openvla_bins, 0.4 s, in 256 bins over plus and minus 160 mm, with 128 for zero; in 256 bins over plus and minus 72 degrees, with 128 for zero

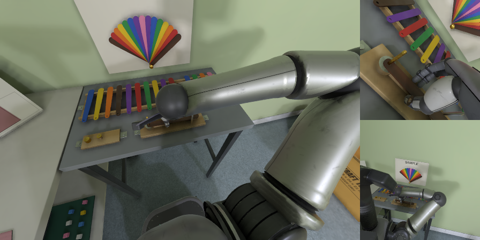R -49 2 449, 0 62 79, -25 -76 60, 24, tips 12 21 104, 20 58 105, 5 58 105, -9 35 49. Base. Camera 390, 0 -61 -79

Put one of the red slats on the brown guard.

131 96 109 128 118 115 77 128 128 128 128 128 128 128 128 128 128 128 131 128 128 128
